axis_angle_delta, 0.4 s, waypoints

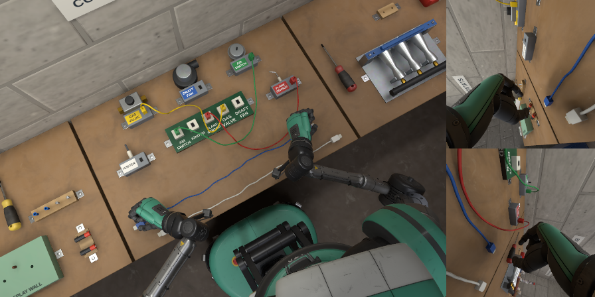R 414 -277 84, 5 -80 -60, 100 4 2, 17, tips 15 24 125, 15 70 125, 7 44 74, -10 41 66, -22 40 59. L 395 322 82, 0 77 -64, -100 -4 -5, 17, tips 15 -24 124, 15 -69 126, 7 -43 74, -10 -40 66, -21 -39 60. Base. Camera 279 103 1070, 18 -10 -98, -48 -88 0

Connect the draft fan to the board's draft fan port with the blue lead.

right position: -1.0 -0.3 -5.7; rotation: -0.12 0.65 -0.75 1.5; gripper: 1.7; thumb: 0.0 0.0 0.0; index: 0.0 0.0 0.0; middle: 0.0 0.0 -0.1; ring: 0.0 0.0 0.0; little: 0.0 0.0 0.0
left position: -0.6 0.8 -5.8; rotation: 0.69 0.73 -0.02 3.9; gripper: 1.6; thumb: 0.0 -0.1 -0.1; index: 0.0 0.0 0.0; middle: 0.0 0.0 0.0; ring: 0.0 0.0 0.0; little: -0.1 0.0 0.0
base: 0.0 0.0 0.0
